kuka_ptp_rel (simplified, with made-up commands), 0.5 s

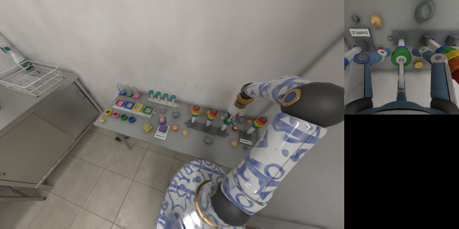R joints 19 31 18 103 -12 48 -57, 520 -45 970, 0 0 -100, 49 87 0, 53, tips 0 -35 146, 30 17 147, -30 17 146. Torso joints 577. Base. Camera 10 174 1593, 56 19 -80, 32 -95 0

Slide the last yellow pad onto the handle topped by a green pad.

PTP_REL {A1 0.80, A2 -3.53, A3 0.97, A4 -2.07, A5 1.54, A6 5.48, A7 -1.24}
GRIP(60.6)
SET_thumb({thumb_x 0.0, thumb_y -3.9, thumb_z 0.0})
SET_index({index_x 2.9, index_y 1.3, index_z 0.1})
SET_middle({middle_x -3.6, middle_y 2.9, middle_z 0.1})
